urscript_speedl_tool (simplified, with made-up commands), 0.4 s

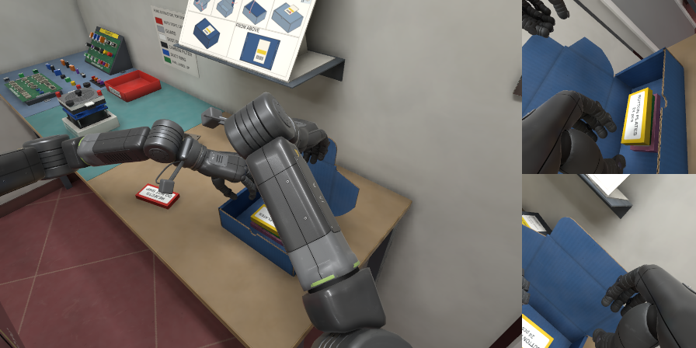R 54 390 492, 13 97 19, 48 -23 85, 30, tips 15 25 124, 21 69 125, 4 70 125, -13 69 122, -28 72 109. L -63 534 563, 26 95 18, -96 24 14, 30, tips 15 -24 124, 21 -69 125, 4 -70 125, -13 -70 122, -28 -72 109. Base. Camera 643, -2 64 77, 100 3 0

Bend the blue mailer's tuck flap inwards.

right: speedl(in_tool([0.085, 0.157, -0.086, -0.05, -0.04, 0.38]), a=5)
right: rq_move(175)
right: set_thumb([0.000, 0.000, 0.000])
right: set_index([0.000, 0.000, 0.000])
right: set_middle([0.000, 0.000, 0.000])
right: set_ring([0.000, 0.000, 0.000])
right: set_little([0.000, 0.000, 0.000])
left: speedl(in_tool([-0.011, 0.062, -0.005, 0.24, -0.05, 0.69]), a=5)
left: rq_move(176)
left: set_thumb([0.000, 0.000, 0.000])
left: set_index([0.000, 0.000, 0.000])
left: set_middle([0.000, 0.000, 0.000])
left: set_ring([0.000, 0.000, 0.000])
left: set_little([0.000, 0.000, 0.000])
set_base([0.000, 0.000, 0.000])
